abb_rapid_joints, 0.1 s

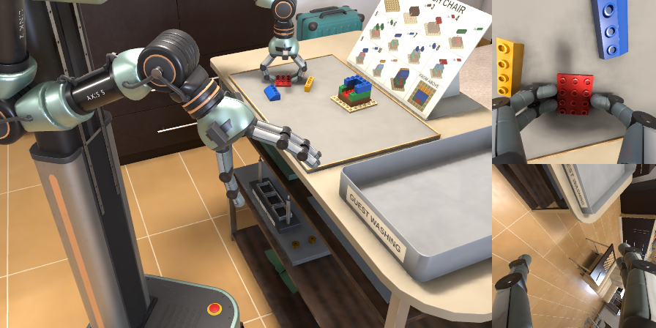R joints -23 1 139 0 -76 -4, 418 -240 243, 63 -1 -77, 77 9 63, 126, tips 0 -75 146, 12 74 147, -12 74 147. L joints -23 49 81 52 -61 5, 277 539 13, 0 0 -100, -98 -21 0, 45, tips 0 31 130, 12 -30 132, -12 -30 132. Torso joints 933. Base. Camera 551 -833 712, -23 78 -59, 96 26 -3
T_ROB_R: MoveAbsJ [-23.2,1.3,138.7,0.2,-76.1,-4.0], vmax, fine, tool0;
T_ROB_R: g_MoveTo 126.1;
T_ROB_R: Set_thumb [0.0,-74.9,145.6];
T_ROB_R: Set_index [11.5,73.7,146.7];
T_ROB_R: Set_middle [-11.5,73.7,146.7];
T_ROB_L: MoveAbsJ [-23.1,48.8,81.1,52.1,-61.1,4.7], vmax, fine, tool0;
T_ROB_L: g_MoveTo 44.5;
T_ROB_L: Set_thumb [0.0,31.2,130.4];
T_ROB_L: Set_index [11.5,-30.4,132.0];
T_ROB_L: Set_middle [-11.5,-30.4,132.0];
Set_torso [932.9];
Set_base [0.0,0.0,0.0];

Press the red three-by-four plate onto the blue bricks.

T_ROB_R: Set_index [11.5,73.6,146.8];
T_ROB_R: Set_middle [-11.5,73.6,146.8];
T_ROB_L: g_MoveTo 39.4;
T_ROB_L: Set_thumb [0.0,25.3,127.7];
T_ROB_L: Set_index [11.5,-24.9,129.6];
T_ROB_L: Set_middle [-11.5,-24.9,129.6];
Set_base [-0.1,0.0,0.0];
